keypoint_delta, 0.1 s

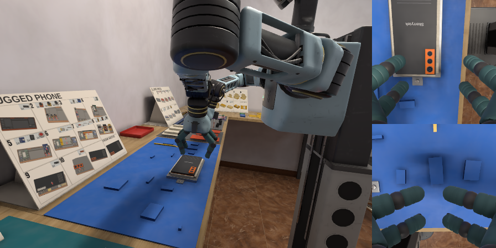R 80 240 941, -25 97 6, 24 0 97, 17, tips 19 -17 109, 19 17 109, -19 17 110, -19 -18 109. L 48 226 649, 5 97 26, 97 1 -23, 66, tips 19 42 128, 19 -40 127, -19 -41 127, -19 41 127. Base. Camera 326, 1 21 98, 100 -6 0

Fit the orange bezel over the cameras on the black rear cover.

R500500499500500501500499501t500500500i500500500m500500501r500500500 L506467445505499498496500500t500502502i500497502m500497502r500502502 B500500500
